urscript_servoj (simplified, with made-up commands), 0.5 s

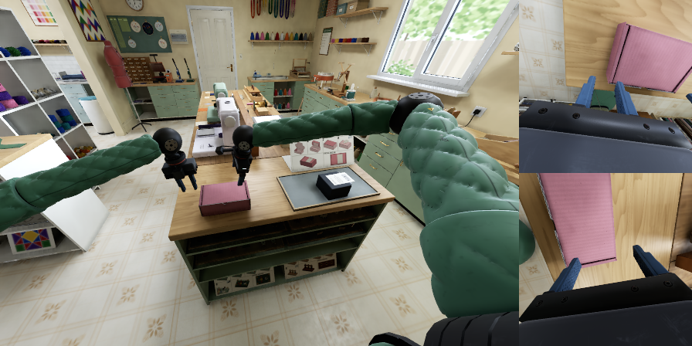R joints 101 40 -107 113 78 -64 -18, 769 -76 156, 30 16 -94, 95 6 31, 94. L joints 77 43 -77 110 85 -92 62, 734 126 149, -1 -10 -99, -6 -99 10, 36. Torso joints 683. Base. Head -14 36. Camera 151 -21 617, 78 -20 -60, -24 -97 0
right: servoj([1.7554, 0.6920, -1.8600, 1.9679, 1.3649, -1.1188, -0.3221])
right: rq_move(37)
left: servoj([1.3438, 0.7462, -1.3390, 1.9173, 1.4787, -1.6035, 1.0868])
left: rq_move(172)
set_torso([0.683])
set_base([0.000, 0.000, 0.0000])
set_head([-0.2449, 0.6294])

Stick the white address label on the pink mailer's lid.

right: servoj([1.7324, 1.0772, -1.9705, 2.2413, 0.5192, -0.6772, -0.1833])
right: rq_move(82)
left: servoj([1.3395, 0.7087, -1.3157, 1.7766, 1.5034, -1.5618, 0.9797])
set_base([0.000, 0.000, 0.0007])
set_head([-0.2458, 0.6269])
